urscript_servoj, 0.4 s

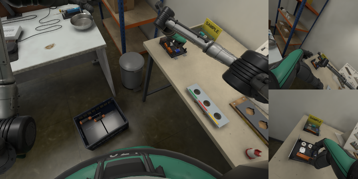R joints 60 27 -59 67 18 -95 117, 625 -288 52, 21 1 -98, 11 -99 2, 17, tips 15 31 125, 24 63 126, 7 63 125, -10 41 64, -22 39 59. L joints 37 13 -5 106 68 -80 47, 517 42 337, -20 -91 -36, -98 19 7, 96, tips 15 12 123, 21 -106 124, 4 -106 125, -13 -107 122, -28 -104 102. Torso joints 284. Base. Camera 107 -10 522, 50 -8 -86, -14 -99 1
servoj([1.0407, 0.4789, -1.0231, 1.1612, 0.3072, -1.6583, 2.0413]) # right
rq_move(210) # right
set_thumb([0.015, 0.031, 0.125]) # right
set_index([0.024, 0.063, 0.126]) # right
set_middle([0.007, 0.063, 0.125]) # right
set_ring([-0.010, 0.041, 0.064]) # right
set_little([-0.022, 0.039, 0.059]) # right
servoj([0.6528, 0.2341, -0.0856, 1.8559, 1.1945, -1.4004, 0.8288]) # left
rq_move(0) # left
set_thumb([0.015, 0.012, 0.123]) # left
set_index([0.021, -0.106, 0.124]) # left
set_middle([0.004, -0.106, 0.125]) # left
set_ring([-0.013, -0.107, 0.122]) # left
set_little([-0.028, -0.104, 0.102]) # left
set_torso([0.284])
set_base([0.000, 0.000, 0.0000])

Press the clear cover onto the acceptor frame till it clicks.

servoj([1.0208, 0.5585, -0.9917, 1.3182, 0.3282, -1.7457, 2.0377]) # right
rq_move(209) # right
set_middle([0.007, 0.062, 0.125]) # right
set_ring([-0.010, 0.041, 0.065]) # right
set_little([-0.021, 0.040, 0.060]) # right
servoj([0.6531, 0.2341, -0.0854, 1.8545, 1.1947, -1.4004, 0.8280]) # left
set_base([0.000, 0.000, 0.0003])
